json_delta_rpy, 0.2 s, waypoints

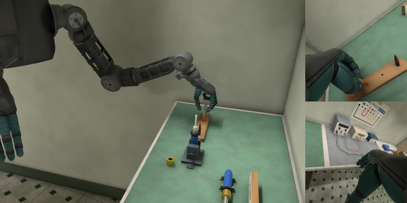R 605 -84 287, 0 0 -100, 100 0 0, 96, tips 15 -12 123, 21 106 124, 4 106 125, -13 107 122. L 416 659 82, 0 0 -100, -77 -64 0, 20, tips 15 -29 124, 23 -65 125, 6 -64 125, -10 -40 67. Base. Camera 1217 -104 633, -76 48 -43, 53 85 0

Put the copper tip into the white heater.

{"right": {"position": {"x": 0.0, "y": -0.1, "z": 0.0}}, "left": {"position": {"x": 0.9, "y": -0.5, "z": -22.0}, "grip": 0.16, "thumb": {"thumb_x": 0.0, "thumb_y": -3.0, "thumb_z": -1.0}, "index": {"index_x": 0.0, "index_y": 1.0, "index_z": -1.0}, "middle": {"middle_x": 0.0, "middle_y": 2.0, "middle_z": -1.0}, "ring": {"ring_x": 0.3, "ring_y": -0.7, "ring_z": -0.5}}, "base": {"forward": 0.1, "left": 0.0, "turn_left": 0.0}}
